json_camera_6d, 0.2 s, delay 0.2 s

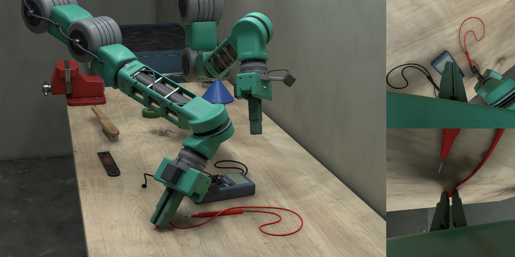R -76 203 1299, -47 87 -16, 68 24 -70, 8. L 144 20 1449, 3 99 -10, -43 -8 -90, 0. Camera 609, 0 -95 -32
{"right": {"position": [-0.076, 0.203, 1.299], "rotation": [0.565, 0.436, 0.701, 0.677, 0.240, -0.695], "gripper": 0.008}, "left": {"position": [0.144, 0.020, 1.449], "rotation": [0.901, -0.073, -0.428, -0.433, -0.081, -0.898], "gripper": 0.000}}

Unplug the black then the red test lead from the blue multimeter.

{"right": {"position": [-0.076, 0.203, 1.297], "rotation": [0.565, 0.437, 0.700, 0.677, 0.240, -0.696], "gripper": 0.020}, "left": {"position": [0.143, 0.020, 1.449], "rotation": [0.901, -0.073, -0.428, -0.433, -0.081, -0.898], "gripper": 0.000}}
